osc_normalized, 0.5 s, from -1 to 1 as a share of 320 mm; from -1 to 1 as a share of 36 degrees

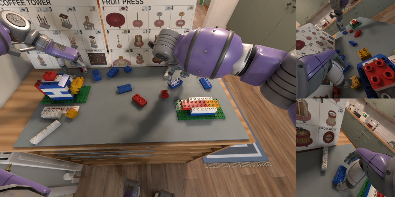R 563 -9 55, 0 0 -100, 73 -68 0, 73, tips 15 3 124, 24 91 126, 7 91 125, -10 40 66. L 462 436 71, 0 -1 -100, -44 90 -1, 25, tips 15 -19 124, 15 -75 126, 6 -43 74, -10 -40 66. Base. Head 15 55. Camera 158 19 435, 55 15 -82, 26 -96 0

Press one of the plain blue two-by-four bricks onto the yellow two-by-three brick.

[0.000, 0.000, 0.000, 0.000, 0.000, 0.000, -0.52, 0.000, 0.000, 0.000, 0.000, 0.000, 0.000, 0.000, 0.000, 0.000, 0.000, 0.000, 0.000, -0.003, 0.044, -0.050, 0.001, 0.004, 0.008, 0.48, 0.000, 0.000, 0.000, 0.000, 0.000, 0.000, 0.000, 0.000, 0.000, 0.000, 0.000, 0.000, 0.000, 0.000, 0.000, 0.000, 0.000]
